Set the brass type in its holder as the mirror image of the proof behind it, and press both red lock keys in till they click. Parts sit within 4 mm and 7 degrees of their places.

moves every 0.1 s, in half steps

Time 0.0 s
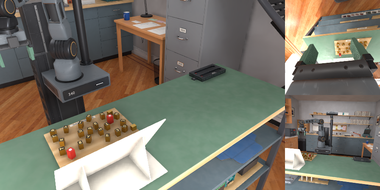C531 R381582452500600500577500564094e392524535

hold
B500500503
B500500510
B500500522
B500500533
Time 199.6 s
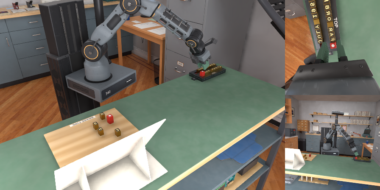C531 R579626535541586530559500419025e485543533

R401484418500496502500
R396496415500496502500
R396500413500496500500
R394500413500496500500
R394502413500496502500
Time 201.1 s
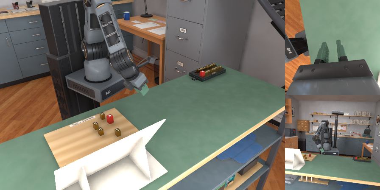C531 R497623463538586533566500425025e449532510

R396504413500496502500
R396508415500496502500
R403514418
R425526438498498500500
R451534459498498500500
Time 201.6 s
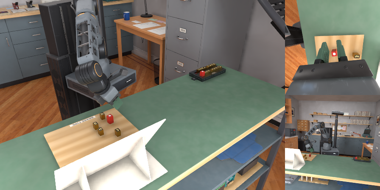C531 R471626441537586534568500427025e442539496

R476524480
R493510493
hold
hold
R498504500
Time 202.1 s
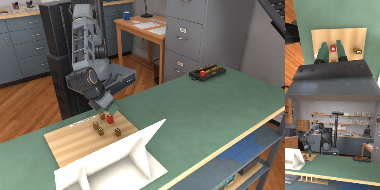C531 R469629439536587534569500427025e441542493

R498510502
R498516502
R500518502
R500518500
R500518500
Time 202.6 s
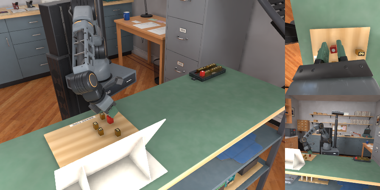C531 R468633439536587534569500428025e441543492

R500512500
R500506500500500500475
hold
hold
hold
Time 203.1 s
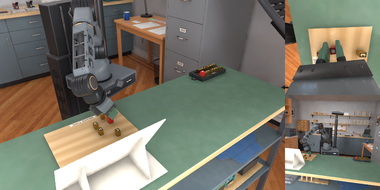C531 R468635439536587534569500428019e441543491

R500496500
R500474500
R504448504
R527434525
R554436551
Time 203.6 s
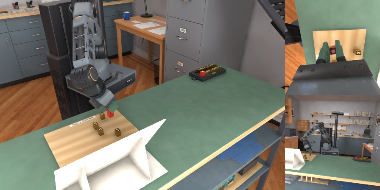C531 R470626441536587534569500427019e441539496

R576456572502502500500
R585482583502504500500
R592496589
R592498591500502500500
R592500589500504500500
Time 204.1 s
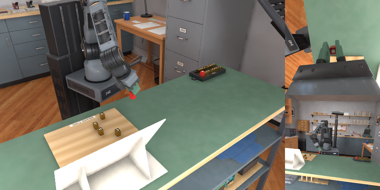C531 R493620464536587533567500426019e447531512

R592500589
R592500589500504498500
R592500589
R592500589502504500500
R594500588
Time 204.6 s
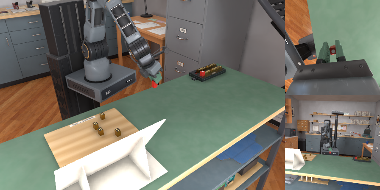C531 R517620488538587532565500424019e452528523

R592500589500504498500
R592500589
R594498588
R596500588502504500500
R594500588
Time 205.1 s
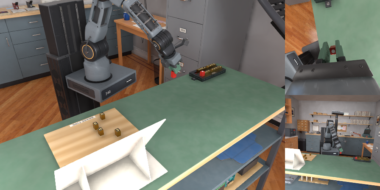C531 R542620513538587531563500422019e460529529

R592500589500504498500
R594500588
R594502588500502498500
R592506587500504500500
R585514581
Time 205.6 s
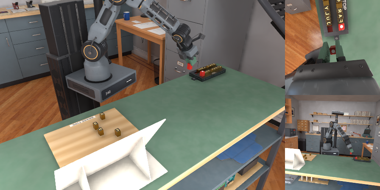C531 R566621538539587530560500420019e474535535

R567526561502502498500
R542532538502502498500
R520522516
hold
hold
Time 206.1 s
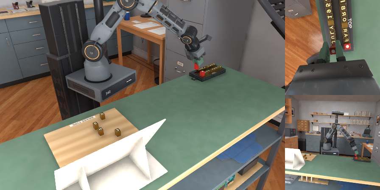C531 R576626547540587530559500419019e483540538

hold
R502516500
R502528500
R502530500
R500522500
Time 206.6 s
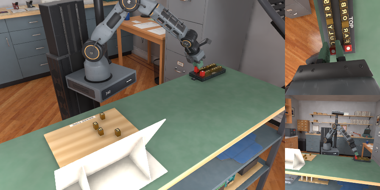C531 R577631547540587530559500420019e485542538

R498522500
R498520500
R498512500
hold
hold
R500510500
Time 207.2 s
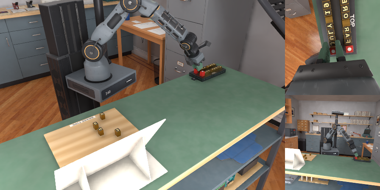C531 R576634547541586530559500419019e486543538

R500514500
R500516500
hold
R500504500
R500492500
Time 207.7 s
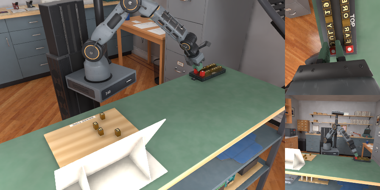C531 R576634547541586530559500419019e486543538

R500490500
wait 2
R500494500
R500500500500500500510
R500500500500500500507
hold
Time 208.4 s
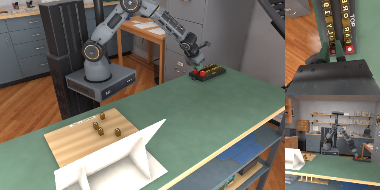C531 R576634547541587530559500420019e486543538

hold
hold
hold
R500498498
R500478498
R500452502500502500504
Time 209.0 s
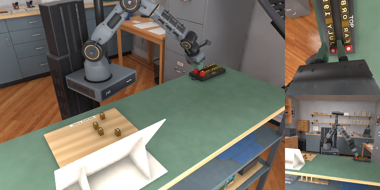C531 R577631547541586530559500419026e486543538

R506428519
R514418539500500500512
R527428563
R535448583500498500509
R540466596
